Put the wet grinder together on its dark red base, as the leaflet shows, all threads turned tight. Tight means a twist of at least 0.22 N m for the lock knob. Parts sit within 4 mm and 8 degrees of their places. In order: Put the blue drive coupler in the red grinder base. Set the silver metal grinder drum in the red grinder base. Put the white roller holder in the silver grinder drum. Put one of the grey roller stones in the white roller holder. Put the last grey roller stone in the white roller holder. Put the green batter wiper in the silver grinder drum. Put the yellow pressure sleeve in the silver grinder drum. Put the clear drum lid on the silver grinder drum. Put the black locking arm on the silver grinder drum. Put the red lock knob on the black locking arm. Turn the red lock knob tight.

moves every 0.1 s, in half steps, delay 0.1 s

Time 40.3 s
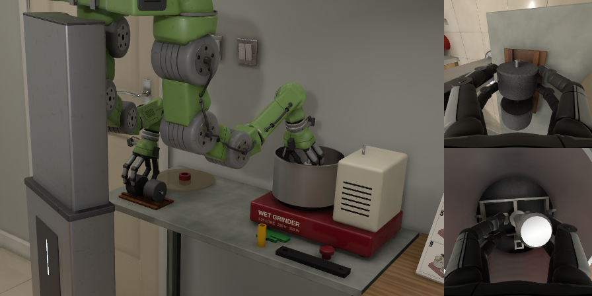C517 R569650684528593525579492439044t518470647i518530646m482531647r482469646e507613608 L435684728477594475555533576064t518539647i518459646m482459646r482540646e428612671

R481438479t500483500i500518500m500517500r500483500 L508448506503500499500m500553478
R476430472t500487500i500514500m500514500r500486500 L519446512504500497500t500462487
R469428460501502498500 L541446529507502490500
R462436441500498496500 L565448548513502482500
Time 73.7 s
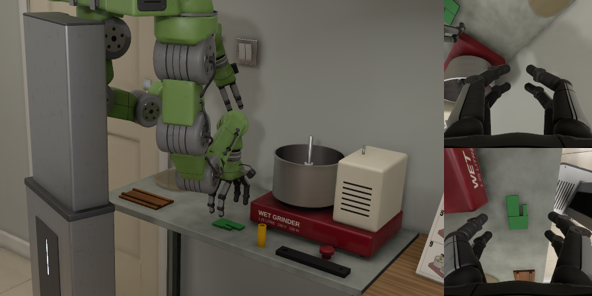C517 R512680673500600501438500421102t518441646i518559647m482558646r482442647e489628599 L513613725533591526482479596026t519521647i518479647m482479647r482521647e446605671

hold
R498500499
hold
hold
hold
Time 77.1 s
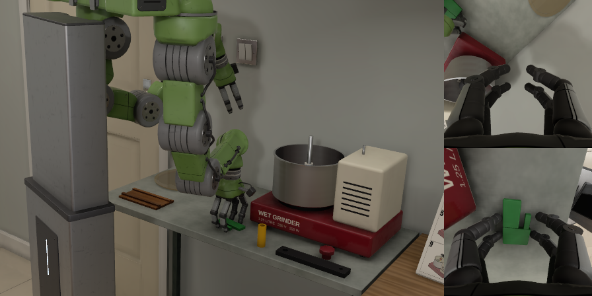C517 R512693674500600501439500421056t518465646i518537646m482530646r482462647e490629599 L513613725533591526482479596026t519521647i518479647m482479647r482521647e446605671

Ri500495500
hold
Ri500495500
Ri500495500
hold
Ri500495500
Ri500495500
hold
Ri500495500
Ri500495500
Ri500495500
Ri500495500
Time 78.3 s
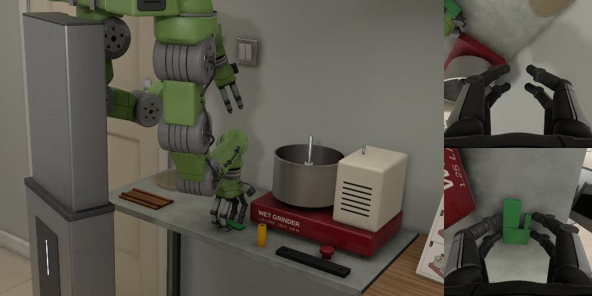C517 R512693674500600501439500421050t518465646i518531647m482530646r482462647e490629599 L513613725533591526482479596026t519521647i518479647m482479647r482521647e446605671

Ri500495500
Ri500495500
Ri500495500
Ri500495500
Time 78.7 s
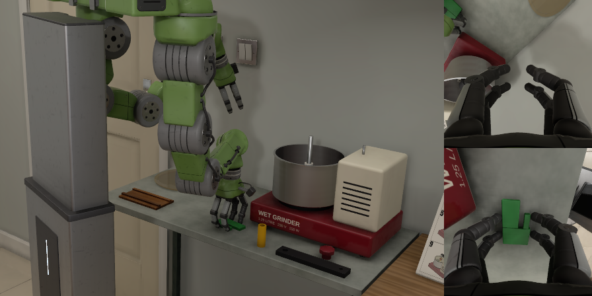C517 R512693674500600501439500421048t518465646i518529647m482530646r482462647e490629599 L513613725533591526482479596026t519521647i518479647m482479647r482521647e446605671

Ri500495500
hold
Ri500494500
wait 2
R499504497
R499500497
Rt500508499i500489497m500490498r500511498
Rt500523494i500471488m500470489r500532491
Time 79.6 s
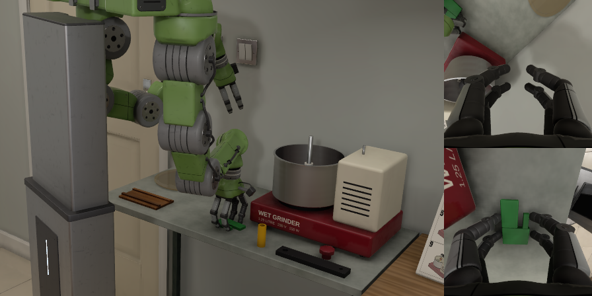C517 R512693674500600500439500421046t518464647i518526647m482530646r482461647e490629600 L513613725533591526482479596026t519521647i518479647m482479647r482521647e446605671

Rt500536487i500455475m500455477r500549479
Rt500538484i500452470m500452473r500551476
R499496497
R499478497
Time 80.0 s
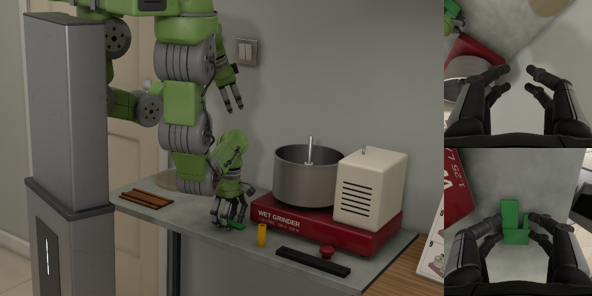C517 R512693674500600500439500421041t518468646i518525646m482527645r482466646e489630599 L513613725533591526482479596026t519521647i518479647m482479647r482521647e446605671

R500458500500498500500r500549477
R503438504496488500500
R503426508492474498500
R502436514490456488500e501482534
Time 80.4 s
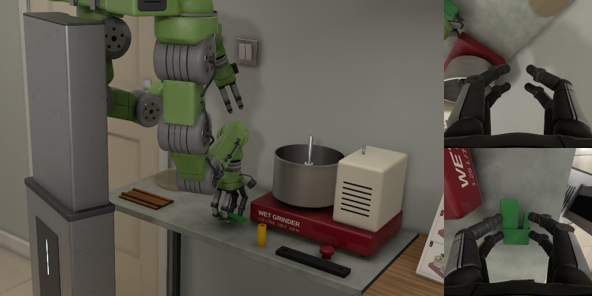C517 R512685674500600499442499419041t518468646i518525646m482527645r482466646e490628600 L513613725533591526482479596026t519521647i518479647m482479647r482521647e446605671

R502454519487444476500e490484533
R503472521487444473500e486486529
R504484520487446476500
R505494522486444475500
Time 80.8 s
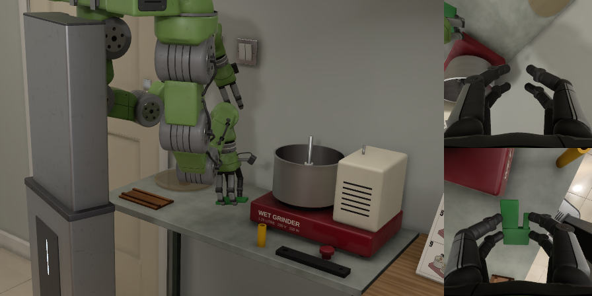C517 R513675678516599493476497403041t518468646i518525646m482527645r482466646e488624607 L513613725533591526482479596026t519521647i518479647m482479647r482521647e446605671

R507500526482440473500 L500500496500502500500
R508508529478432471500 L499510484496512503500
R508514529478426469500 L496520471494524504500
R508516529477424466500 L498520454488540505500
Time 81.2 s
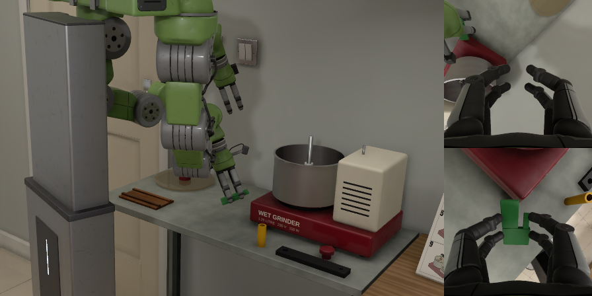C517 R516675684539592492520483403041t518468646i518525646m482527645r482466646e485622612 L513614724533591524486480597026t519521647i518479647m482479647r482521647e446605671

R508516529473424464500 L501520440484552510500
R507516526471424463500 L507536441479558514500
R507514526472428462500 L513552451479556516500
R509512522473434460500 L516554468486538511500
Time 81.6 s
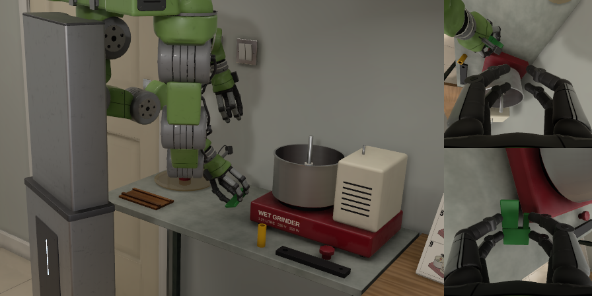C517 R518678691563578504560454435041t518468646i518525646m482527645r482466646e481623611 L514620712531595501523491597026t519521647i518479647m482479647r482521647e444602670

R507506521476440463500 L514544485494518504500
R506502514478450467500 L506526492497506501500
R504496511480458468500
R503492508481464471500
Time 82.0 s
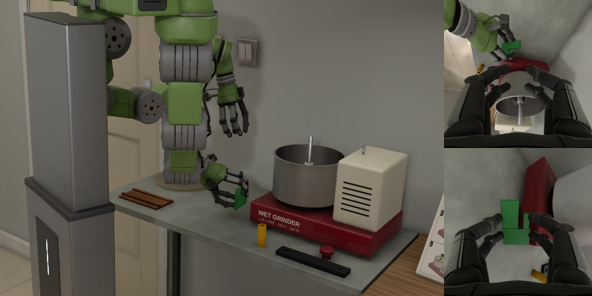C517 R520679697577560522564427476041t518468646i518525646m482527645r482466646e479626607 L516630708525596489541500591026t519521647i518479647m482479647r482521647e446603671

R502490505483466471500
R503488504480464468500
R504486502478462464500 L501500498
R502480501473458455500
